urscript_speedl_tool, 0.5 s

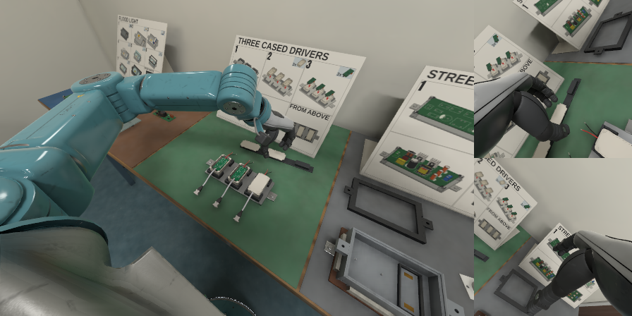R 315 78 191, 0 100 0, 56 0 83, 96, tips 15 -12 123, 21 106 124, 4 106 125. L 109 332 334, 5 100 1, -86 5 -51, 47, tips 15 -15 124, 21 -78 125, 4 -78 125. Base. Camera 411, 0 74 67, 100 0 0

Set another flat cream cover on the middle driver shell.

speedl(in_tool([0.000, 0.000, 0.000, 0.00, 0.00, 0.00]), a=5) # right
rq_move(0) # right
set_thumb([0.000, 0.000, 0.000]) # right
set_index([0.000, 0.000, 0.000]) # right
set_middle([0.000, 0.000, 0.000]) # right
speedl(in_tool([-0.060, -0.061, 0.062, -0.02, -0.08, -0.98]), a=5) # left
rq_move(128) # left
set_thumb([0.000, 0.000, 0.000]) # left
set_index([0.000, 0.000, 0.000]) # left
set_middle([0.000, 0.000, 0.000]) # left
set_base([0.000, 0.000, 0.000])
